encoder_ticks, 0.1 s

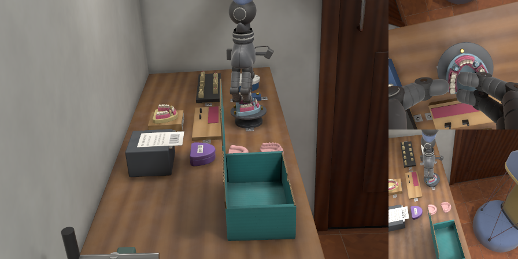R joints 117 55 -124 122 -72 6 91, 634 -346 68, 0 0 -100, 45 89 0, 12, tips 0 -18 158, 15 16 160, -15 16 160. Torso joints 630. Base. Camera 960 954 634, -11 -89 -44, -98 16 -8
3379,2670,633,3435,1228,2119,3080,12,0,-18,158,15,16,160,-15,16,160,630,0,0,2048

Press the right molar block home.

3383,2670,635,3435,1224,2123,3080,12,0,-18,158,15,16,160,-15,16,160,630,0,0,2048
